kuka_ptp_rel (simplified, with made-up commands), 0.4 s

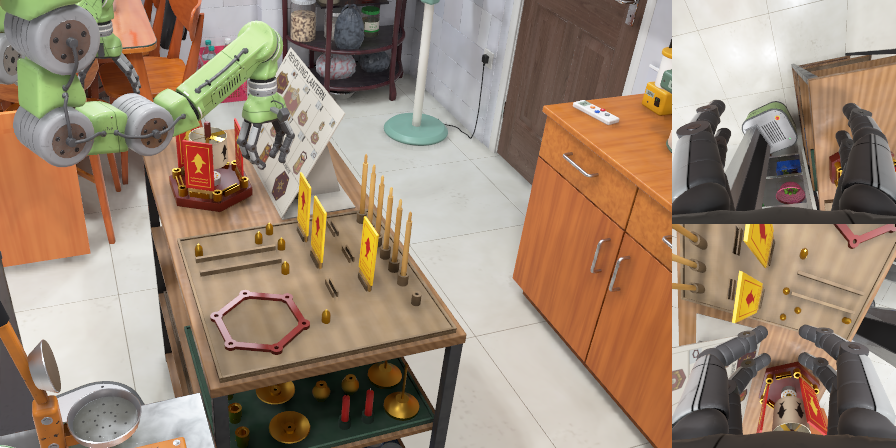R joints -11 -9 72 50 111 151 -57, 508 -138 209, 0 -11 -99, -100 -4 1, 34, tips 19 -25 147, 18 25 147, -18 25 147, -18 -25 147. L joints 43 -18 67 62 121 146 -129, 373 467 169, 0 -1 -100, 89 -46 0, 126, tips 18 74 147, 18 -74 147, -18 -74 147, -18 74 147. Torso joints 837. Base. Camera -231 -1422 1028, 49 67 -56, 82 -56 4

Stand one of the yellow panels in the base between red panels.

R: PTP_REL {A1 11.45, A2 3.35, A3 -2.89, A4 -2.18, A5 4.16, A6 -5.00, A7 1.78}
L: PTP_REL {A1 0.02, A2 0.20, A3 -0.53, A4 0.62, A5 -0.48, A6 0.61, A7 -0.51}
